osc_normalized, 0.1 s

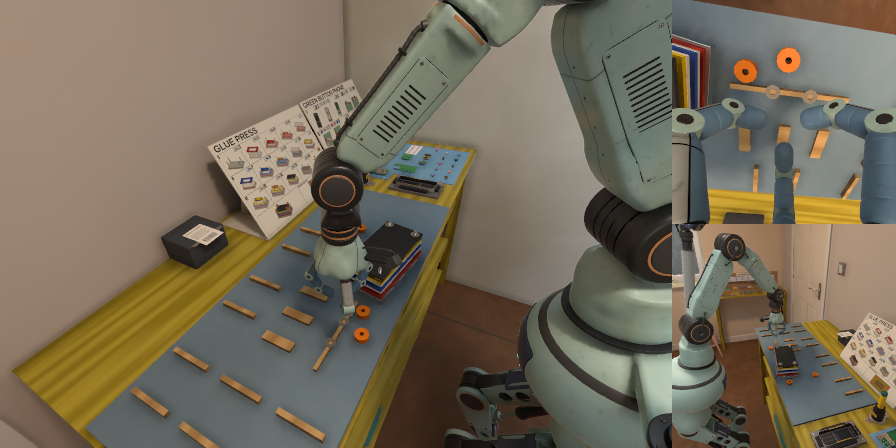R 374 178 109, 1 0 -100, 36 93 0, 33, tips 0 -24 133, 21 12 133, -21 12 133. Base. Camera 160 536 575, 43 -70 -58, -87 -49 -5

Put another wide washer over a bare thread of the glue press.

[0.013, 0.075, -0.076, 0.001, 0.001, 0.012, 0.54, 0.000, 0.000, 0.000, 0.000, 0.000, 0.000, 0.000, 0.000, 0.000, 0.000, 0.000, 0.000]
